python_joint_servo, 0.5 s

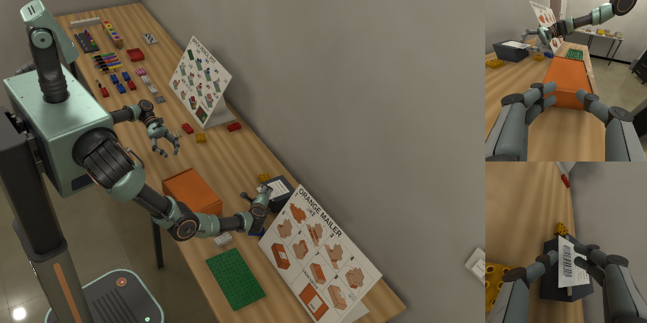R joints 24 12 42 94 -45 -78, 670 -219 843, 72 59 -37, 52 -10 85, 23, tips 0 -20 146, 12 20 147, -12 19 146. L joints 17 15 59 85 -96 -11, 474 148 894, -6 -95 -31, -99 3 10, 29, tips 0 24 145, 12 -22 147, -12 -23 147. Torso joints 806. Base. Camera -217 -1039 2158, 49 53 -69, 77 -63 6
right.servo_j([0.419, 0.209, 0.737, 1.633, -0.787, -1.356])
right.gripper.move(0.023)
right.move_thumb(0.000, -0.020, 0.146)
right.move_index(0.012, 0.020, 0.147)
right.move_middle(-0.012, 0.019, 0.146)
left.servo_j([0.294, 0.263, 1.027, 1.477, -1.683, -0.185])
left.gripper.move(0.029)
left.move_thumb(0.000, 0.024, 0.145)
left.move_index(0.012, -0.022, 0.147)
left.move_middle(-0.012, -0.023, 0.147)
torso.move(0.806)
base.move(0.000, 0.000, 0.000)

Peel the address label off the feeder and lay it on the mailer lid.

right.servo_j([0.420, 0.208, 0.736, 1.631, -0.785, -1.354])
right.gripper.move(0.011)
right.move_thumb(0.000, -0.013, 0.146)
right.move_index(0.012, 0.013, 0.147)
right.move_middle(-0.012, 0.013, 0.147)
left.move_index(0.012, -0.023, 0.146)
left.move_middle(-0.012, -0.023, 0.146)
